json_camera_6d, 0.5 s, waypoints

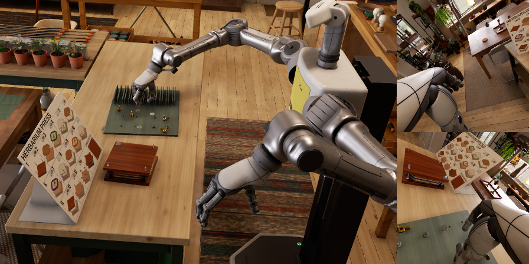R -233 -125 1981, -6 83 56, -78 31 -54, 15, tips 16 28 122, 18 73 124, 7 47 80, -11 44 71. L 66 173 1009, -5 83 56, 96 -10 25, 104, tips 9 10 133, 25 -112 135, 6 -113 135, -11 -113 131. Base. Camera 1107, 6 -83 -55
{"right": {"position": [-0.233, -0.125, 1.981], "rotation": [0.624, 0.463, -0.630, -0.780, 0.311, -0.543], "gripper": 0.015, "thumb": [0.016, 0.028, 0.122], "index": [0.018, 0.073, 0.124], "middle": [0.007, 0.047, 0.080], "ring": [-0.011, 0.044, 0.071]}, "left": {"position": [0.066, 0.173, 1.009], "rotation": [-0.260, -0.552, 0.792, 0.964, -0.102, 0.246], "gripper": 0.104, "thumb": [0.009, 0.010, 0.133], "index": [0.025, -0.112, 0.135], "middle": [0.006, -0.113, 0.135], "ring": [-0.011, -0.113, 0.131]}, "base": [0.000, 0.000, 0.000]}

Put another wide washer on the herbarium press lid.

{"right": {"position": [-0.215, -0.123, 2.067], "rotation": [0.518, 0.496, -0.697, -0.854, 0.252, -0.456], "gripper": 0.015, "thumb": [0.016, 0.028, 0.122], "index": [0.018, 0.073, 0.124], "middle": [0.007, 0.047, 0.079], "ring": [-0.011, 0.044, 0.071]}, "left": {"position": [0.065, 0.173, 1.009], "rotation": [-0.261, -0.551, 0.793, 0.964, -0.103, 0.246], "gripper": 0.104, "thumb": [0.009, 0.010, 0.133], "index": [0.025, -0.112, 0.135], "middle": [0.006, -0.113, 0.135], "ring": [-0.011, -0.113, 0.131]}, "base": [0.000, 0.000, 0.000]}
